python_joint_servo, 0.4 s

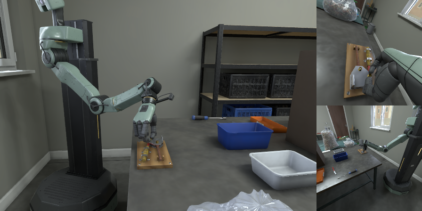R joints -81 47 71 -40 -105 79, 315 667 30, 5 15 -99, 99 -17 3, 5, tips 23 39 128, 24 73 130, 8 52 90, -13 48 79. Torso joints 415. Base. Camera 1058 904 361, -94 -26 -22, -26 96 1
arm.servo_j([-1.416, 0.814, 1.234, -0.700, -1.827, 1.377])
arm.gripper.move(0.005)
arm.move_thumb(0.023, 0.039, 0.128)
arm.move_index(0.024, 0.073, 0.130)
arm.move_middle(0.008, 0.052, 0.090)
arm.move_ring(-0.013, 0.048, 0.079)
torso.move(0.415)
base.move(0.000, 0.000, 0.000)

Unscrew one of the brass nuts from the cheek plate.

arm.servo_j([-1.418, 0.826, 1.211, -0.707, -1.842, 1.399])
arm.gripper.move(0.000)
arm.move_thumb(0.022, 0.043, 0.128)
arm.move_index(0.024, 0.069, 0.130)
